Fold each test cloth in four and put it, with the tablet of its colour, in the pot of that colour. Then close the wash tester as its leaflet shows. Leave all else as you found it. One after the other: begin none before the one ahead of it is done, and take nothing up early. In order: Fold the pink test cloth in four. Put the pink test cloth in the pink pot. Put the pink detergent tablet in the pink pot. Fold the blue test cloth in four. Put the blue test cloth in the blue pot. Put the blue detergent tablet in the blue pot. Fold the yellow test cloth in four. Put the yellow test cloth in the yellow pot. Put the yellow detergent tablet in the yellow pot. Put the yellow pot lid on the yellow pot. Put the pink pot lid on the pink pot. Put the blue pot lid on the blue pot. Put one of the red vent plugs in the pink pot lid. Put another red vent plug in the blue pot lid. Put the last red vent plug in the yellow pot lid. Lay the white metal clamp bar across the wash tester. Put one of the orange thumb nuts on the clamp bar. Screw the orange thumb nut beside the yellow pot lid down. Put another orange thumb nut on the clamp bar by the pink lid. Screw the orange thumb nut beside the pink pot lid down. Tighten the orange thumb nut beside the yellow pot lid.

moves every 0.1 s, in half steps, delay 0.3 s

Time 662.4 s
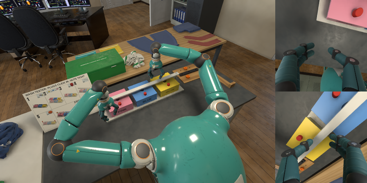C546 R528665450501600501404500529044t500469645i512530647m488530647e599628433 L451669368499600500583500556037t500528646i512473647m488474647e417629304

R541500520500470500500 L511506484
R541500520500472500500 L506504490498498500500
R541500520500472500500
R541500520500470500500
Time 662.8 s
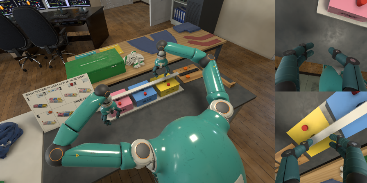C546 R537665455500600500400500507044t500469645i512530647m488530647e606630433 L455670362500600501582500558039t500529646i512472647m488472647e417630300

R543500520500470500500 L500500500
R543500520500470500500
R541500520500470498500
R543500522500472498500e526498493
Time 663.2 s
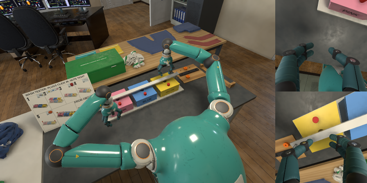C546 R547665459500600500401500484044t500469645i512530647m488530647e613632433 L455670362500600500581500558039t500529646i512472647m488472647e417630300

R543500522500472500500 L500500500
R543500520500470500500
R543502520500470500500
R543500522500470500500
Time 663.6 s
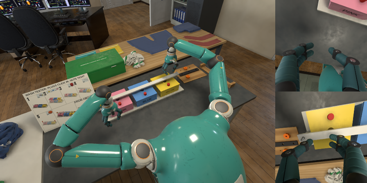C546 R556665464500600500407500463044t500469645i512530647m488530647e619632432 L455670362500600500581500558039t500529646i512472647m488472647e417630300

R543502522500470500500
R541502522500472500500
R541500522500472500500
R543500520500470500500
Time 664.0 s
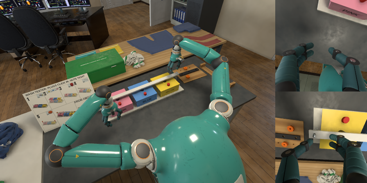C546 R565665468500600500418500443044t500469645i512530647m488530647e625634430 L455670361500600500581500558039t500529646i512472647m488472647e417630300

R543502520500470500500
R543502522500470500500
R543506524500470498500
R543512524500470498500e516498491
